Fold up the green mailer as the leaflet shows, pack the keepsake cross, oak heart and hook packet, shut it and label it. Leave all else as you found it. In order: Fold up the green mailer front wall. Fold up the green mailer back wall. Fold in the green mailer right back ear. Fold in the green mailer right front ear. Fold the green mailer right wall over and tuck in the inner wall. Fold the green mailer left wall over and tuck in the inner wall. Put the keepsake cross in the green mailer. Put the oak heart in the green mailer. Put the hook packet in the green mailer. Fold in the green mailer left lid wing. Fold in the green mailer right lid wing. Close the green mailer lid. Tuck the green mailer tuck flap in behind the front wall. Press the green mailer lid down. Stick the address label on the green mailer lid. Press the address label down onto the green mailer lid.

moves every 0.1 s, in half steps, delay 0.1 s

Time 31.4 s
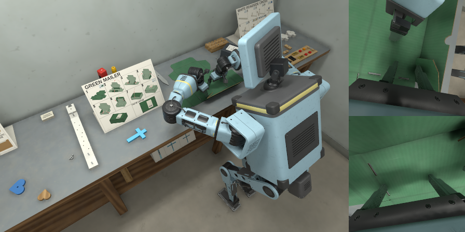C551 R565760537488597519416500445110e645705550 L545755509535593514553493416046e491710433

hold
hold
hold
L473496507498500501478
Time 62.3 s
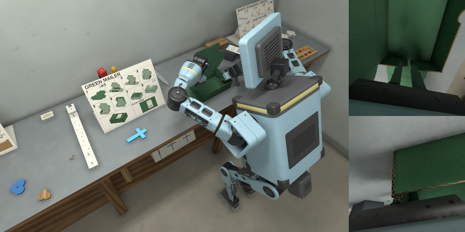C551 R579757546469584544418500442009e665697553 L531745512498600503549503413023e497695442

R497558503
R496554506
hold
hold
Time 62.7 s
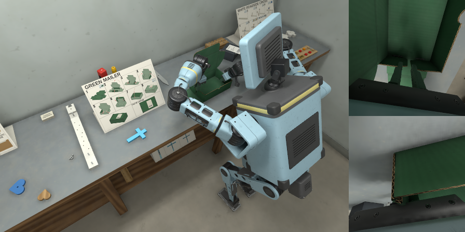C551 R580758545471586543419501442009e664697553 L531745512498600503549504413023e497695442

R496524506506502500500 L496536501
R499502503504502501492 L496530499
R497496503 L496530499
R497498503506500500500
R497500503504500501504
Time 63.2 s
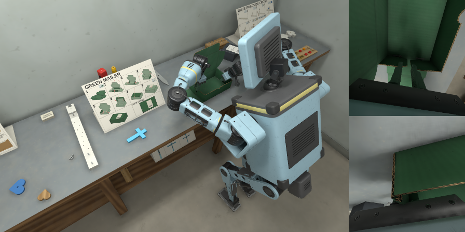C551 R580758545471586542418501442009e664697553 L531744512499600502549502413023e497695442

R497504503
R497514503
R496526506
R496536506508500499500
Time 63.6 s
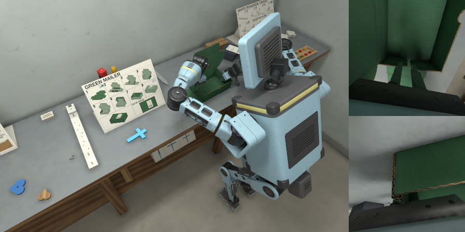C551 R580758545471586542418500442009e665697553 L531744512499600502549502413023e497695442

R494548508510500499500
R494552508
R494552508510502499500
hold
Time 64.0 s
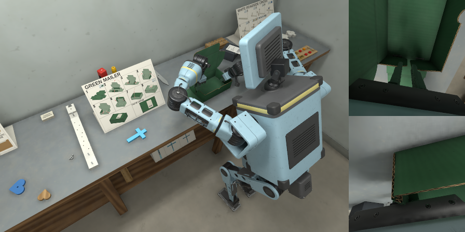C551 R580758545470585543419501442009e664698553 L531744512499600502549503413024e497695442

hold
R498534505508502497508 L496538501
R499518504507502496510 L496544501
R501514504511502488506e476490498 L496544501
R502514506518502483500e460484495
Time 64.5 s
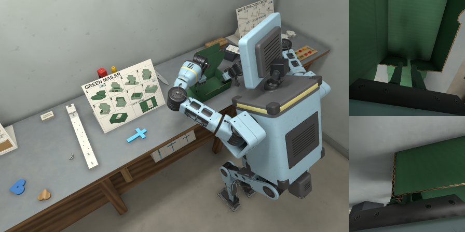C551 R580758545472586543419503442019e664698553 L531745512499600503549503413023e497695442

R500516506519502481503
R501522508519502481500
R501536510516502486500
R500550513512502492500
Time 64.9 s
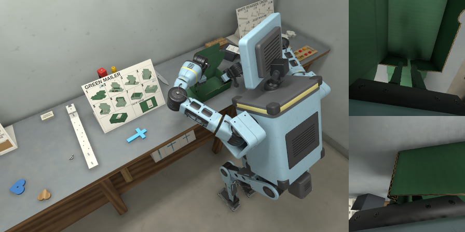C551 R581757546481584551421518442019e658694552 L531745512499600503549503413023e497695442

R501554510509504495500
R501552510509504495500
R501550510
hold
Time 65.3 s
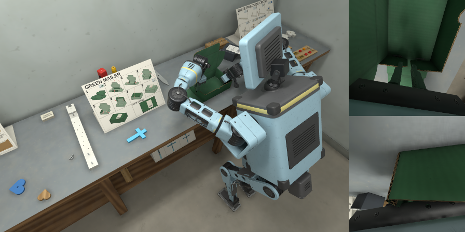C551 R581758546482583552421519442021e657694552 L531745512498600503549504413023e497695442

hold
hold
R498522507506504498500
R499500503504506499500 L496544501495500498506
R498494505 L494542502506500504500
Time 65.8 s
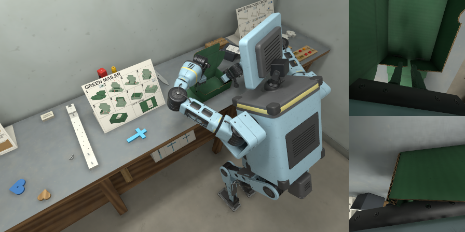C551 R581758546483585550421519441022e657694552 L531745512499600503549503413023e497695442

L493540504517500511500
L493538504513500508500
hold
R498514505
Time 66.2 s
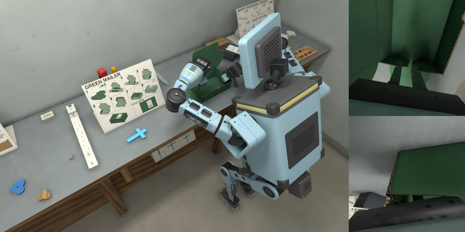C551 R581757546484584552420520443021e656693552 L530744513491599514548516414025e496695439

R498526507
R499542509504500499500
R499554511506500498500
R499554511
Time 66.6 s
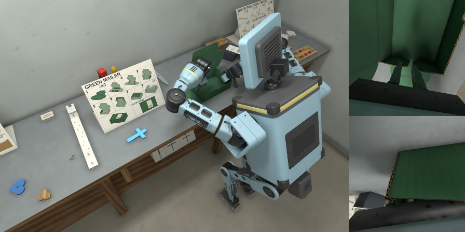C551 R581758546484583554420521444023e656694552 L530744513491598515548517414025e495695439

hold
hold
R496532508498500507492 L502526506
R495518504491500518485 L507508508
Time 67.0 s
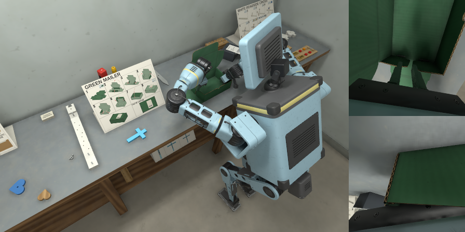C551 R581758546484583554420521444023e655695552 L530744513491598515548518414025e495695439

R491514503489498523500 L512484511
R491512503493498523492 L510460511497504497500e513474513
R493512504499500515494 L492460503496516499500e503476497
R496514506503500508495 L475470489494528500500e495484487
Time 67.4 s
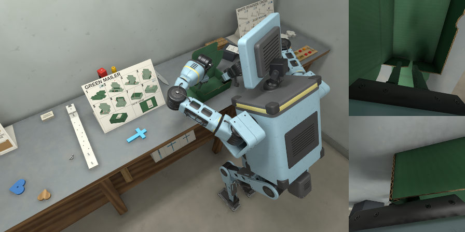C551 R580758545472585544418503443011e663697553 L532740514492599512547514413029e497692441

R498514507506498504495 L467484484494534500500
R498514507505500502495 L464490481496536501494
L466500480496536501500
L463504479494536500494
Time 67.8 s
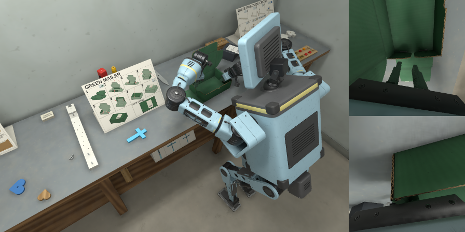C551 R579758545470585543418500442009e665697553 L526735511494599510526512404025e495690437

L462510477494536500500
L464512476494536502496
L466514476494534502500
L467514478494534500496
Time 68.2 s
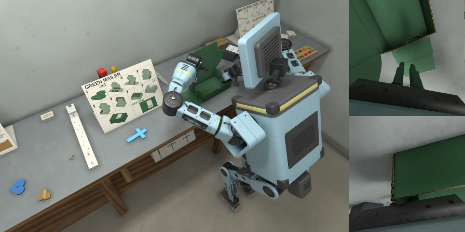C551 R579758545470585543418500442009e665697553 L518736505496600508498508400015e492692430

L467516478494536500500
L466516476494536502500
L466516476496536501500
L464516476496536501496
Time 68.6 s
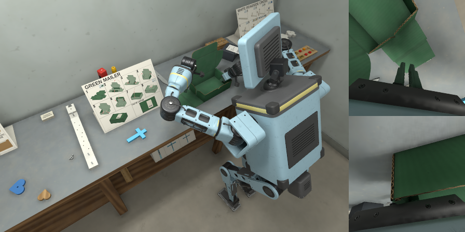C551 R579758545470585543418500442009e665697553 L511739500497600505472504404011e489695425

L465516478494534502500
L467516478494534500495
L467516478494536500500e492504477
L467518478494536502500e494502477
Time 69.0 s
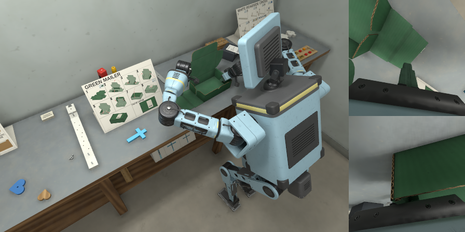C551 R579758545470585543418500442009e665697553 L504742494497600502448500415000e487698419

L470524481494536502500
L475530483494534502500
L481536488494534502500
L487542492496534499500
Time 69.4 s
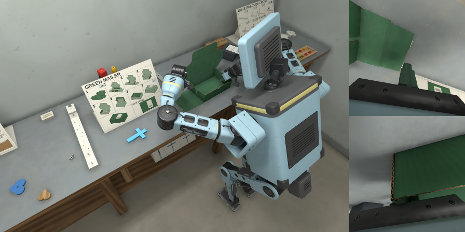C551 R579758545470585543418500442009e665697553 L498747490496600499427496432000e486699415

L492542496497520499500
L498542501498506501500
L501538502
L501532502
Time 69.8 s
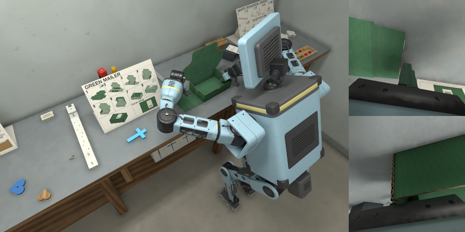C551 R579758545470585543418500442009e665697553 L496755488496600497417495445000e486703414

L499522503
L501516502
L501510502
hold
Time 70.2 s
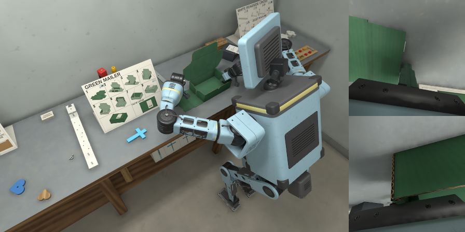C551 R579758545470585543418500442009e665697553 L496760488496600497417495445000e486705414

hold
L510508505500498500500
L520508510
L521506512499498498500
L516504509
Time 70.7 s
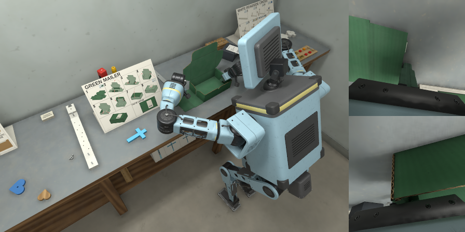C551 R579758545470585543418500442009e665697553 L498760489495600497417494444000e486705415

L513500506
L513492506
L511484509504502494500
L511480509507502489500
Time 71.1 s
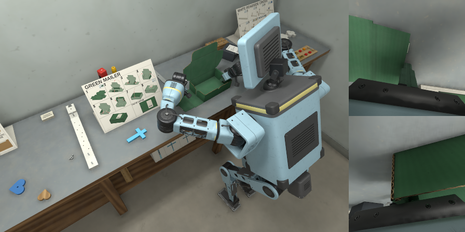C551 R579758545470585543419500442009e665697553 L498759489494600496418493443000e486705416

L514480510509502484500
L516478509512500479500e497492478
L517478511515500476500e496496476
L519478512517502475500
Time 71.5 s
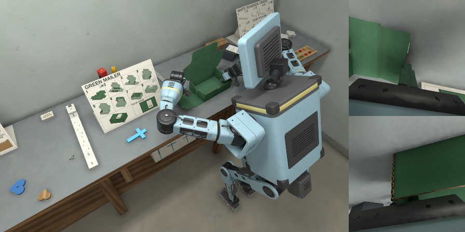C551 R579758546470585543419500442009e665697553 L499755490503600502418504443000e485704412

L522478514515502476500
L527478518515502476500
L530482519515502476500
L532486519515502476500
